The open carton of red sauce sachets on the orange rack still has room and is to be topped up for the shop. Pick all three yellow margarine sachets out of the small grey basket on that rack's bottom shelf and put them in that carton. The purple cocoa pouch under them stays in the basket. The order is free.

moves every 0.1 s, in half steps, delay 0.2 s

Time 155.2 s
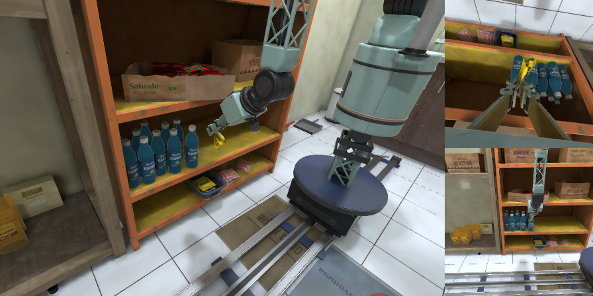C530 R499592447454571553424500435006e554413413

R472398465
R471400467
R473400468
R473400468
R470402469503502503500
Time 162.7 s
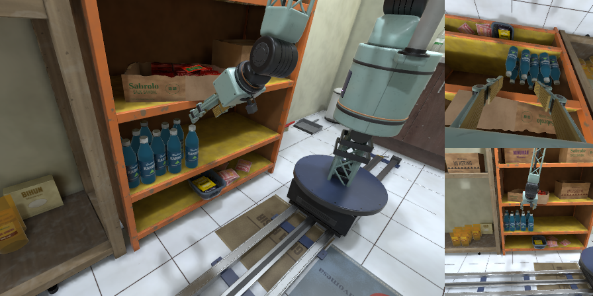C530 R495582441453569555424500435094e556411411

R527600532
R525600531
R524600533
R524600533
R525602531
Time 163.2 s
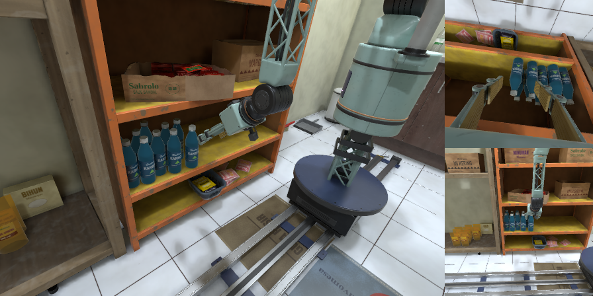C530 R502612451453569555424500435094e549436409

R525602531
R525602531496498498500
R525600531
R525600531
R524600533
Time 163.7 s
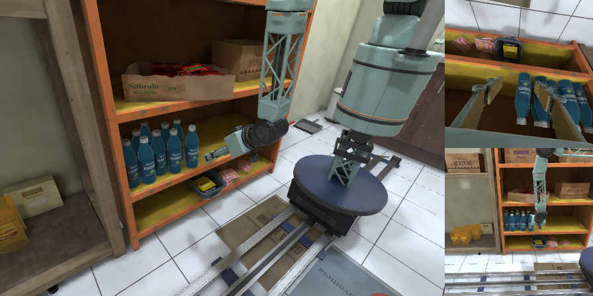C530 R509640459454570555424501435094e544462410

R521598536
R514594537496500498500
R507588538
R499582541495500498500
R490578546495500498500
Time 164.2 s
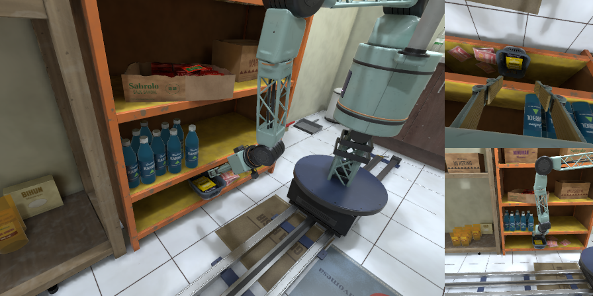C530 R513663468455570555423501436094e542488416

R482574549493500497500
R475568550493500497500
R471564555493502497500
R466560555493502497500
R468556551493502497500
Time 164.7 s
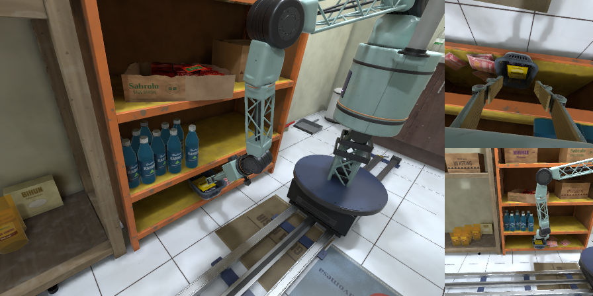C530 R509683481458573553422501437094e535505433

R472546542
R480532530496500500500
R487518518496500500500
R494508508
hold
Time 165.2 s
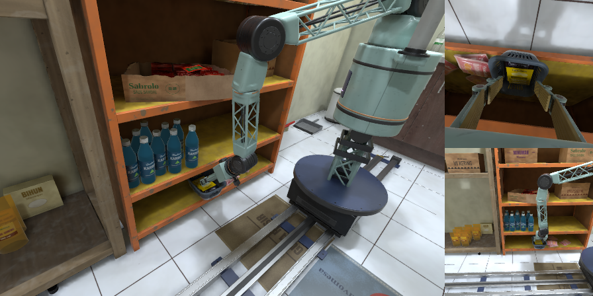C530 R502695492461576552421500439094e532513447

hold
hold
hold
R495524511494490495508
R491546520491482491500
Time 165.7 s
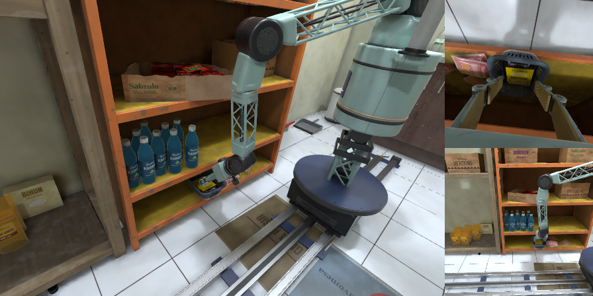C530 R502696493460576551421500439094e531513448

R489548524491486491500
R486534516495492498500
R491522511
R495518506
R496512505
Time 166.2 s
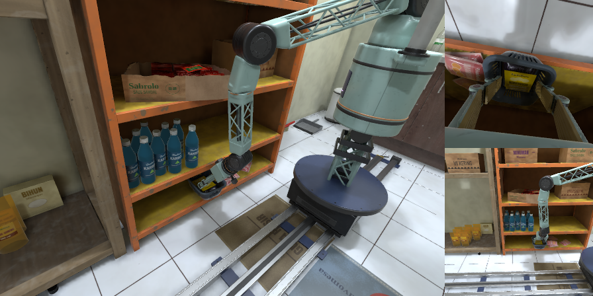C530 R499706497460581544427501432102e530520459

R498512504498500499481
R500506500
R501500498500500500469
R503496499
R504498500500500500490
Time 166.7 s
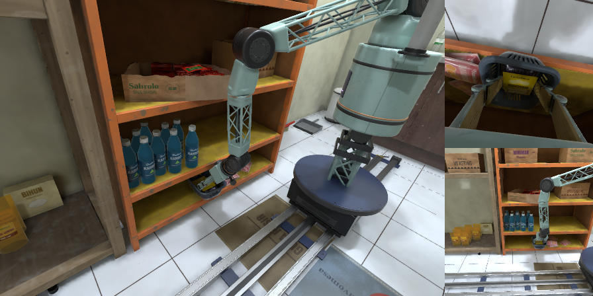C530 R498708498460581543427500432083e530521460

R502500501500500500490
R502500501500500500490
R503500503500500500490
R503500503500500500490
R502500501500500500493
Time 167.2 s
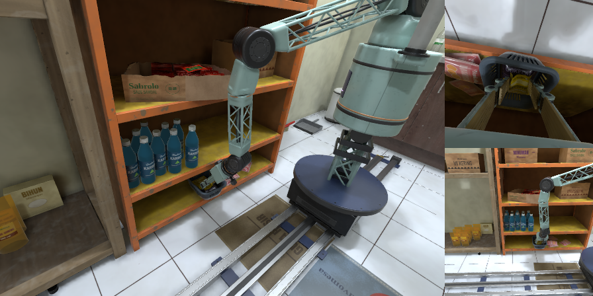C530 R499707498460581543427500432050e530521460

hold
hold
hold
hold
hold
hold
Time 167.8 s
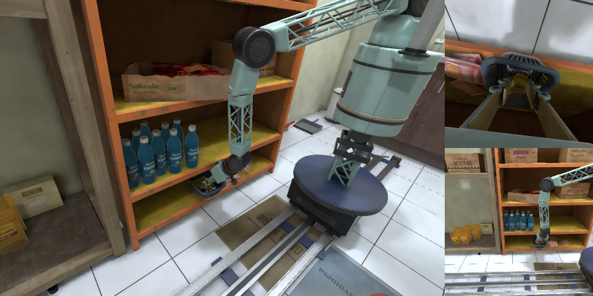C530 R500707498460581543427500432044e530521460

hold
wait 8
R500500500500500500490
R501500503500500500490
R501500503500500500490
R501500503500500500490
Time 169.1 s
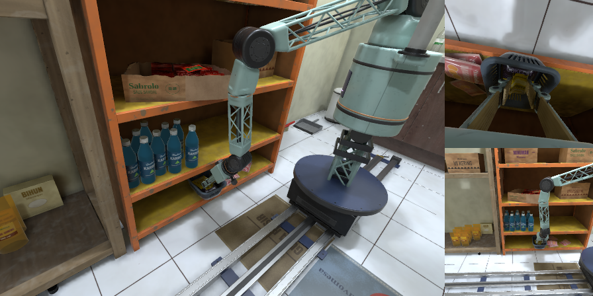C530 R500707498460581543427500432034e530521460

R501500503501500498490
R501500503501500498490
R499500502500500500490
R500500500500500500490
R500498500500500500490
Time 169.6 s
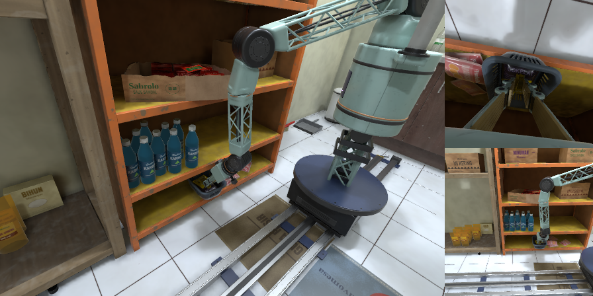C530 R500707499460581543427500432024e529521461

R500496500500500500490
R500494500500500500493
R501492498500500500493
R504486495
R505482494
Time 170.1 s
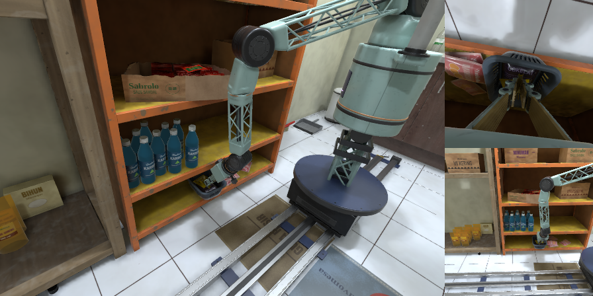C530 R500706499460581543427500432003e529520461

R505480494502500501500
R508472493506502505500
R511460490511504509500
R511454485514504513500
R511456485515502511500
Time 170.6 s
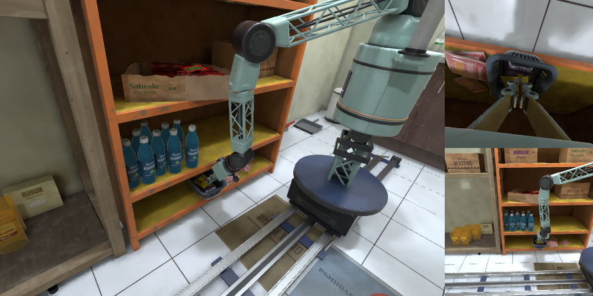C530 R502699496457578546426500432002e529515455

R507472490512502508500
hold
hold
R500500500
hold
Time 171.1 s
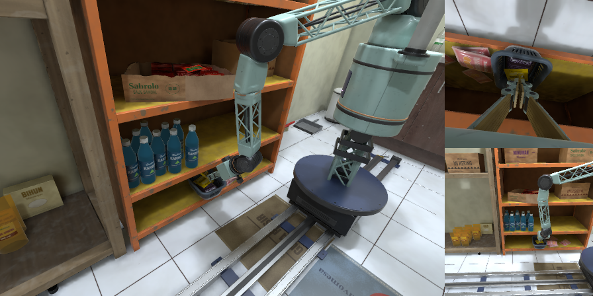C530 R503693494454572552426500433002e532514447

hold
hold
hold
R523486473501502503500
R547470447503502503500
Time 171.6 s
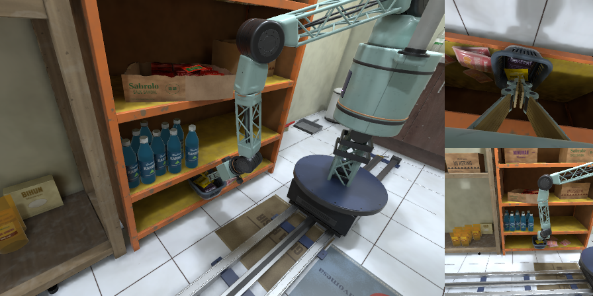C530 R503693494454572552426500433002e532514446

R555458433
R551456437504504502500
R542444438
R533432438
R527420442
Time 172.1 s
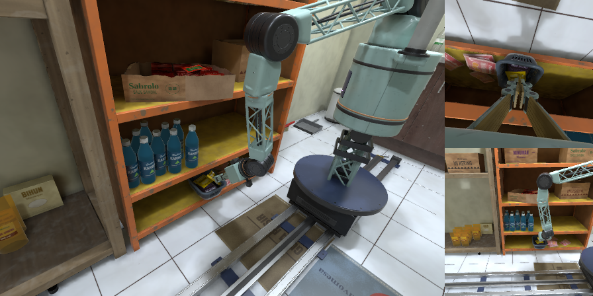C530 R516682479452570553425499434002e540506425

R517410444
R506404448
R500400452502504496500
R492400455
R483398459501502498500
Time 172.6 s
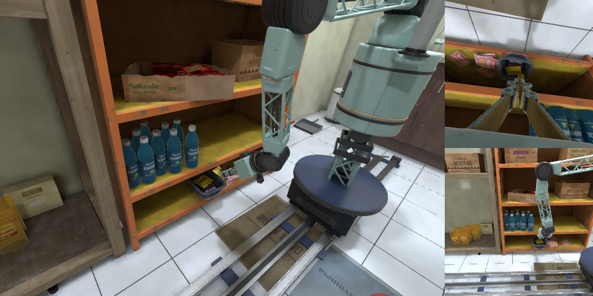C530 R520659464453571553425499434002e545482410

R477398463
R474396466
R472396465
R469394466
R469396466
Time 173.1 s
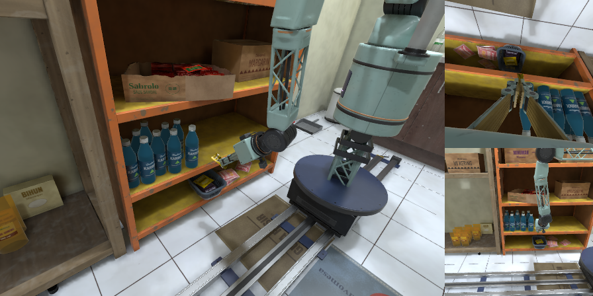C530 R514632454454571553425499434002e548453406

R469396466
R470396464
R470396464
R472398465
R471398467
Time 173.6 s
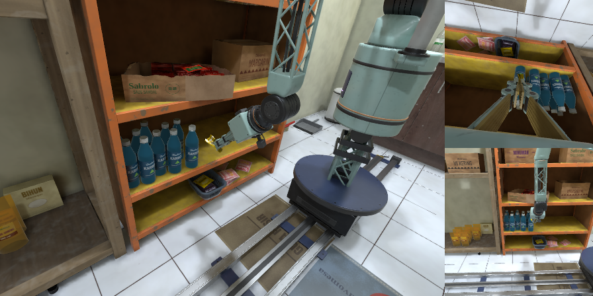C530 R507607446454571553425500434002e554426407

R469398466
R469396466
R471396467
R471398467
R471400467
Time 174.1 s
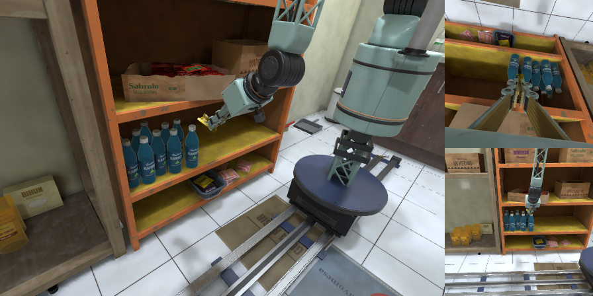C530 R499576436454571553424500434002e562402410

R469400466
R469398466501502503500
R468400470503504503500
R457408478501510507500
R446418488501516512500
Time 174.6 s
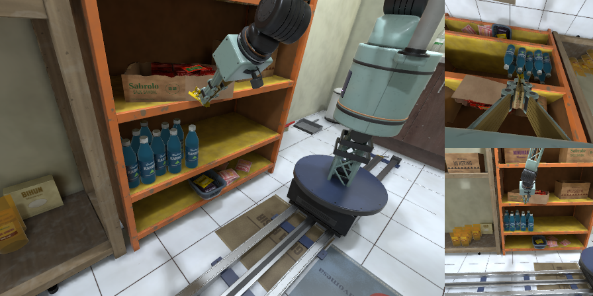C530 R492552428454571553424500435002e570384415

R436428501502522514500
R431440512501526516500
R426460532502522514500
R425478549501514512500
R423496563
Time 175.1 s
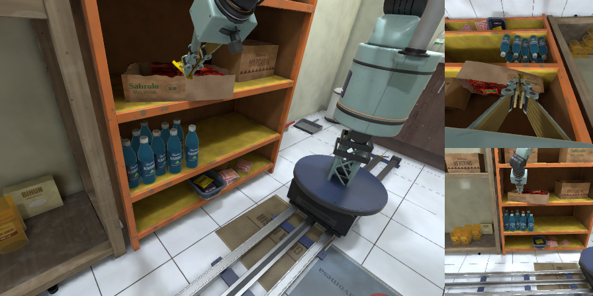C530 R476532427459567561414492450002e568382420

R423506572502500505500
R424512575
R424512575
R426512576
R428514575
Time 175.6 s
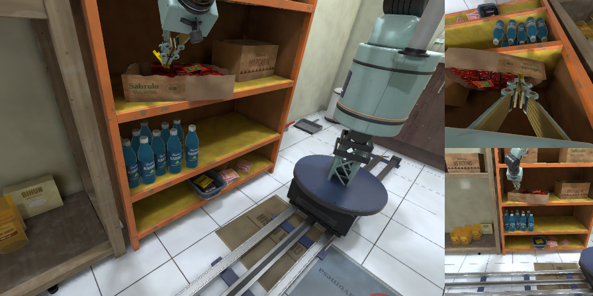C530 R456532444460566564412490454002e556388432

R438528568
R449542558
R459554552499498502500
R463560547
R466562546
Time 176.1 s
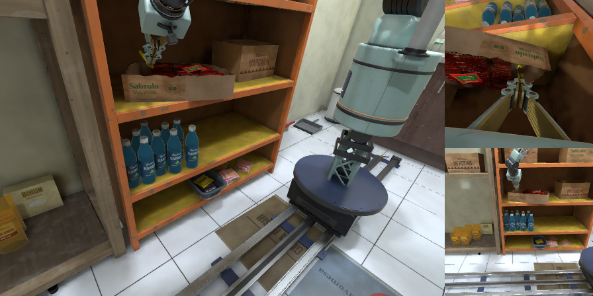C530 R440538461460566564411490455002e545397442

R468562545499498502500
R472552538
R478544529
R481538527
R483534523499498502520
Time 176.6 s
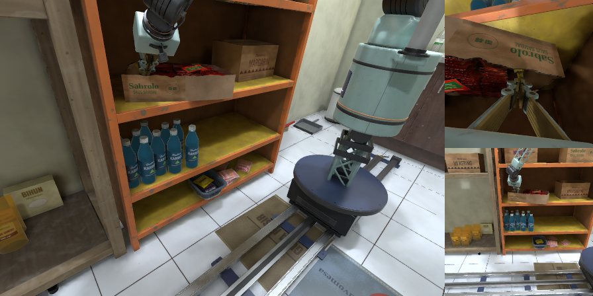C530 R432552472460567563411490455002e537408448

R490520513
hold
hold
hold
hold
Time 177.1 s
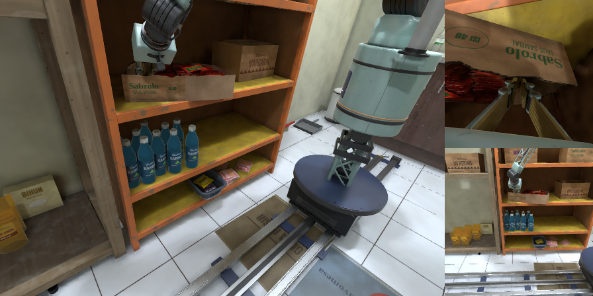C530 R429558476459566563412489454025e535412450

hold
hold
hold
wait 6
R510484487
R521466474
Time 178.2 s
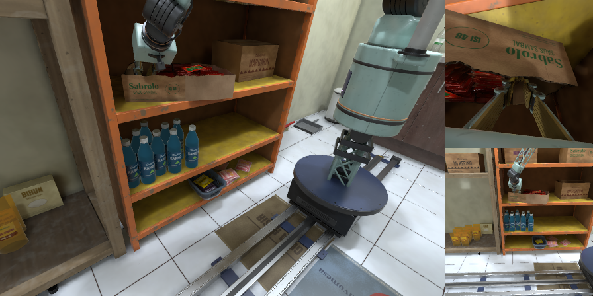C530 R429558476459566563412489454026e535412450

R529448461
R531444457
R538436451
R543430445503500499500
R550436439
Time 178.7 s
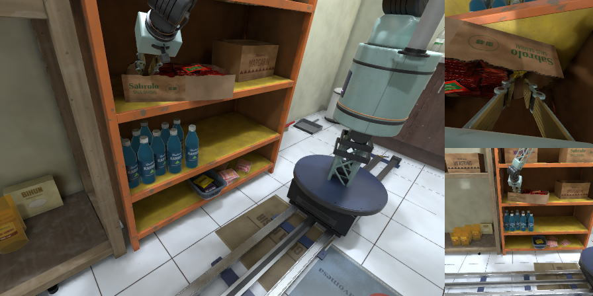C530 R435547468458566562412488453026e542400445

R555448437503502499500
R565470435
R578490430
R581500429
R583502428
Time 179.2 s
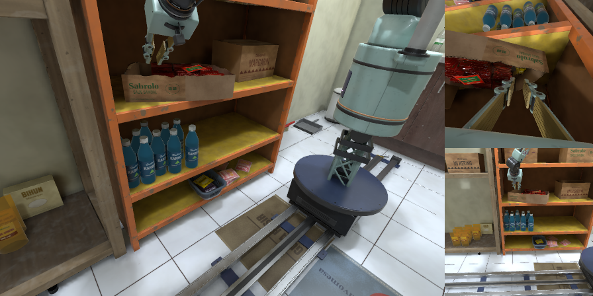C530 R452534449457565562413488452026e554388434

R584508433
R582516441500498496540
R578536459502490492540
R575556475501484487540
R570576492503480484540
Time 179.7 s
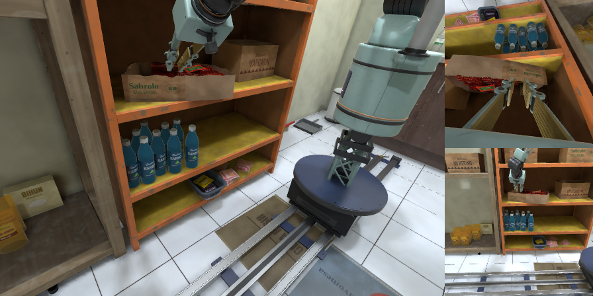C530 R474538434456565561415490449031e565385421

R564584505500480485540
R555590514500484487535
R547592522500488491500
R536598527499494493500
R532598532
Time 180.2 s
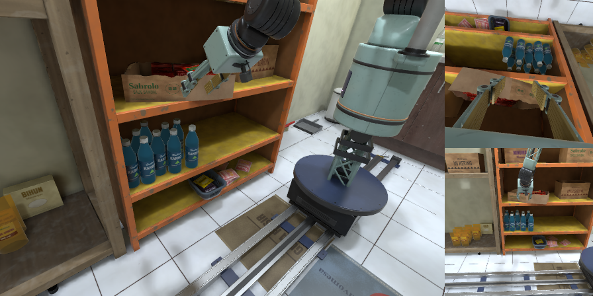C530 R489557434452568556423499436094e564392415

R528600535
R529600533
R527600532
R528598535
R528600535
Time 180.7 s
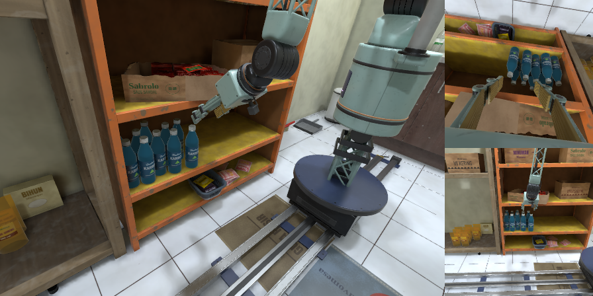C530 R497586444453569555424500435094e556412411

R528600535
R528600535
R528598535
R527598532496500498500
R527598532
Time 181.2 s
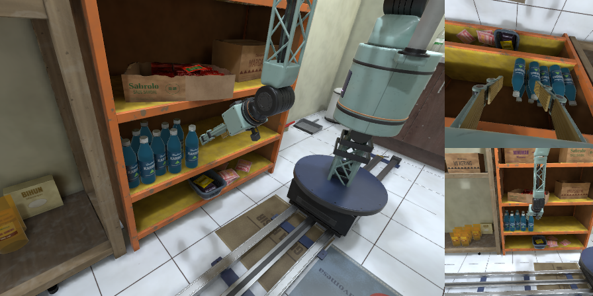C530 R504611452453569555424500435094e549437410

R526598534
R526600534498498499500
R528600535
R529600533
R526598534
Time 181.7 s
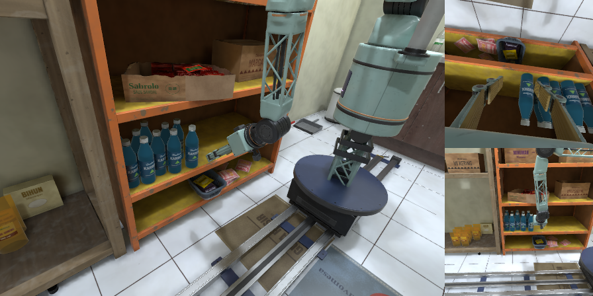C530 R511637461454570555424500435094e544463411

R523596537
R516592538
R510588540
R502584543496500498500
R494578546
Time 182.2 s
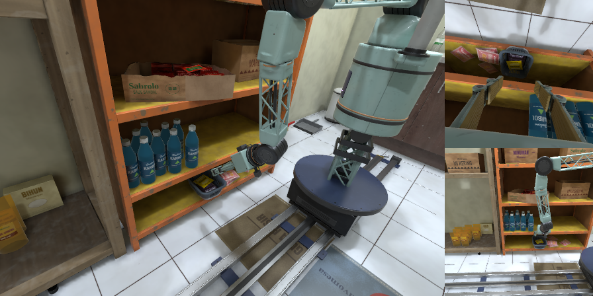C530 R517665472454570555424501435094e542489416

R485572548
R477568551497502501500
R471566553
R469562554
R470556550498500499500
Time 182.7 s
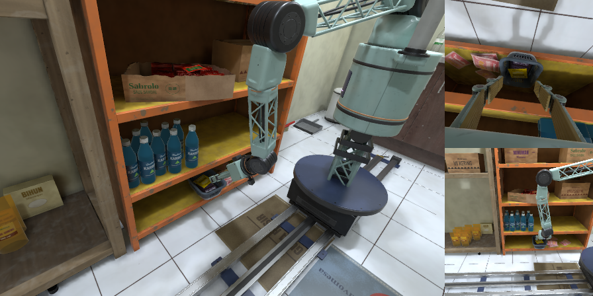C530 R513683484456570556422501437094e537508432

R472546542
R480532528497500501500
R487518518
R495508506
hold
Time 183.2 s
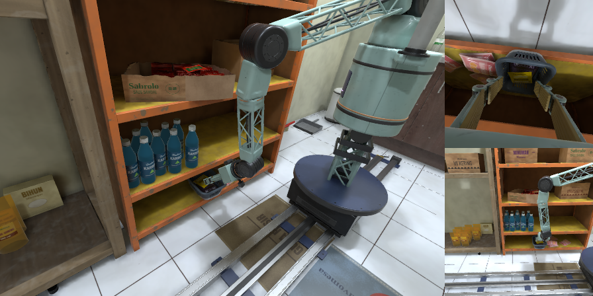C530 R507696495457571556421501438094e535518444

hold
hold
hold
R481512518506500505512
R462524535513500510500
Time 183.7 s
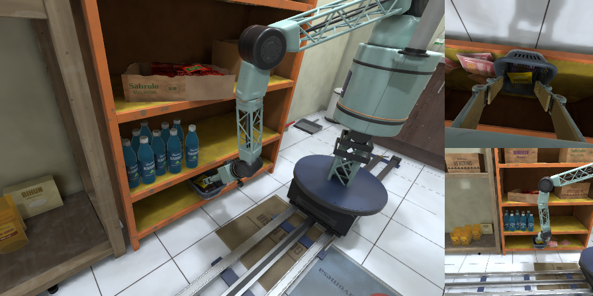C530 R506696495456571555422500438094e534519445

R456532544517500512500
R458528540516500514500
R462528535512498512500
R466526531508498510500
R473524525506498507500
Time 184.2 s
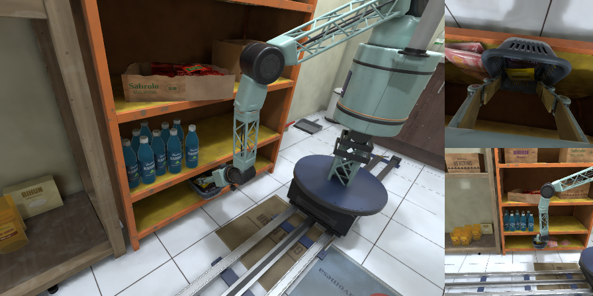C530 R496703505451560564421501439106e538535452

R482522520
R488516512
R494512508
R495510506
R496510505499498502485
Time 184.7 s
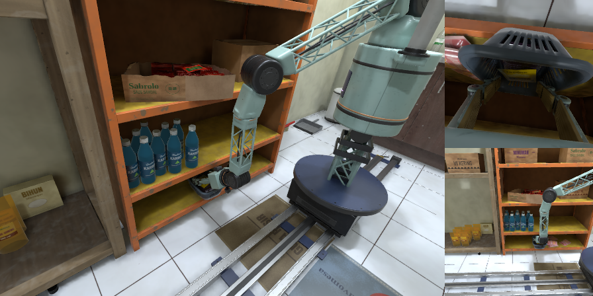C530 R491709510450556565421501439106e540543457

hold
R500502500
hold
R503498499500500500490
R503496499500500500490
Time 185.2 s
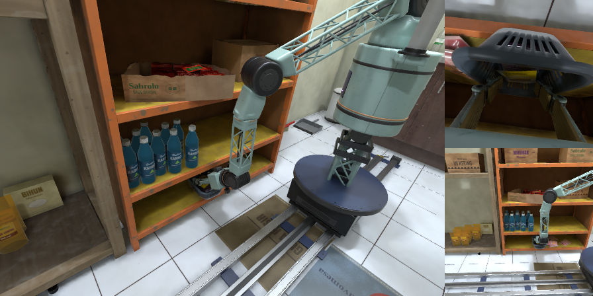C530 R491709510449556565422500438091e541544458

R501494498500500500490
R498496499500500500496
hold
R500500500500500500490
R500500500500500500490
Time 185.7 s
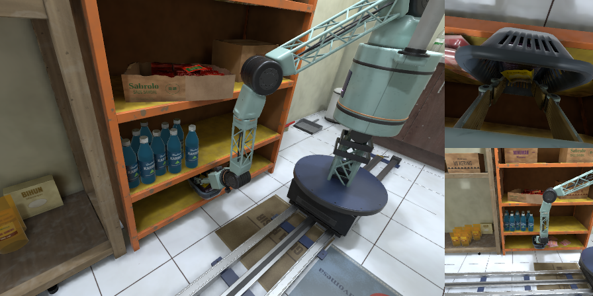C530 R491709510448556565422500438077e540543458

R501500498500500500490
R501500498500500500490
R500500500500500500494
hold
R500500500500500500490
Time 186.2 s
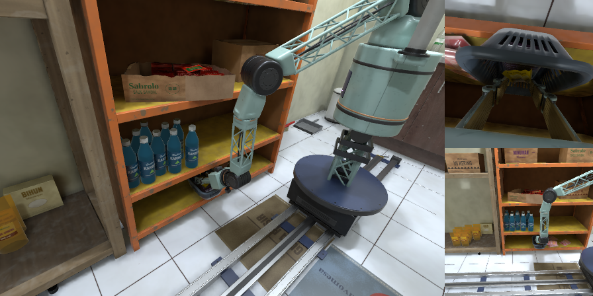C530 R491708510448556565422500438060e540543457

R500500500500500500490
R500500500500500500491
hold
hold
hold
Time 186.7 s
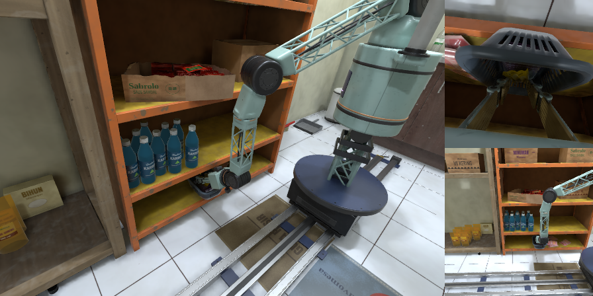C530 R491708510449556565422500438043e540543457

hold
hold
R500500500500500500490
R500500500500500500490
R500500500500500500490
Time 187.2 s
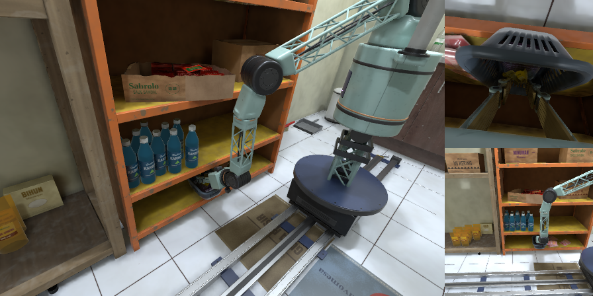C530 R491708510449556565422500438036e540543457

R500500500498500499490
R500500500498500499490
R500500500500500500490
R502502501501500498490
R502502501500500500493
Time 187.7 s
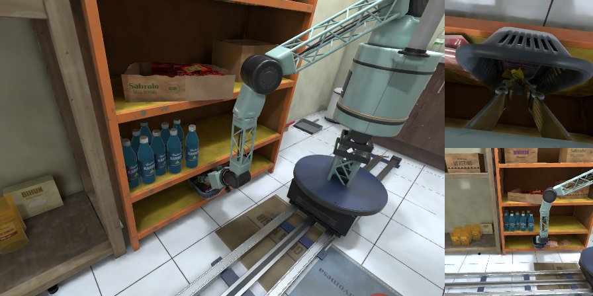C530 R491708510449557564422500438015e540542457

R500500500500502500494
hold
R498500499500500500500
hold
hold
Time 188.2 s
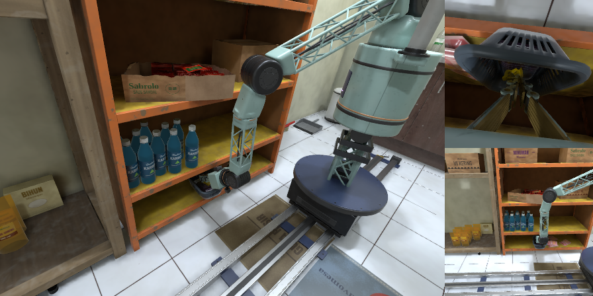C530 R491708510449557565421500438004e540542457

hold
hold
hold
hold
hold
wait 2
